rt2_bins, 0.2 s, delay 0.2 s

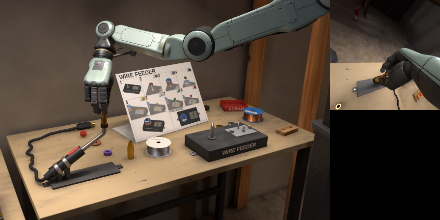R 396 594 240, 0 0 -100, -91 42 0, 17, tips 20 38 149, 31 74 150, 9 74 150, -13 48 79. Base. Camera -801 703 675, 91 -24 -35, -25 -97 2

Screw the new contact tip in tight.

0 128 128 128 128 128 128 246 128 127 128 128 125 128 128 126 128 128 128 128 128 128 128
